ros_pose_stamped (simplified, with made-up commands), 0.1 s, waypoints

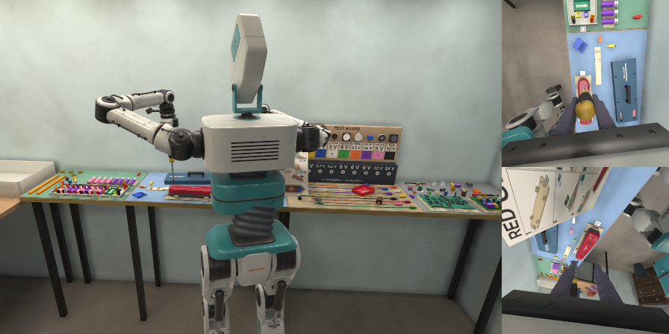R 400 18 242, 0 68 -73, -100 0 0, 44. L 428 281 240, 3 -4 -100, 98 -19 4, 35. Base. Camera -1049 264 712, 91 -23 -35, -24 -97 2
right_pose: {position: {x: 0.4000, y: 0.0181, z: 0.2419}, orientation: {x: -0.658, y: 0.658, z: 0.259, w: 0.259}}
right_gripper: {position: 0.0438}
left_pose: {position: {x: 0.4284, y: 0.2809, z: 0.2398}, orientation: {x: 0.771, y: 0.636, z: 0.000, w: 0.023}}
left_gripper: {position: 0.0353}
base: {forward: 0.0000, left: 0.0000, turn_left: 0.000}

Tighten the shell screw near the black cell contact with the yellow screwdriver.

right_pose: {position: {x: 0.4001, y: 0.0180, z: 0.2420}, orientation: {x: -0.659, y: 0.659, z: 0.255, w: 0.257}}
left_pose: {position: {x: 0.4292, y: 0.2925, z: 0.2346}, orientation: {x: 0.711, y: 0.703, z: -0.001, w: 0.000}}
left_gripper: {position: 0.0014}
